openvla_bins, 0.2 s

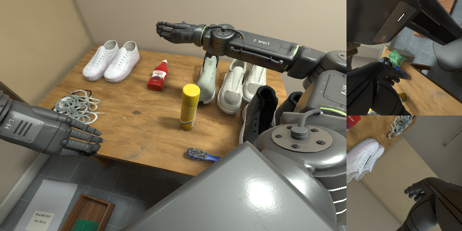R -6 -323 549, -40 -77 50, -91 39 -14, 81, tips 13 -10 103, 18 89 104, 3 90 105, -11 90 102, -24 88 86. L -206 50 305, -2 18 98, -90 -42 5, 81, tips 12 11 103, 18 -89 104, 3 -89 105, -10 -90 102, -23 -87 86. Camera 544, 0 -58 -82

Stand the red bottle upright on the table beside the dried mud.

111 142 169 67 132 163 255 128 128 128 128 128 128 128 128 128 128 128 128 128 128 128 128 128 128 128 128 128 255 128 128 128 128 128 128 128 128 128 128 128 128 128 128 128
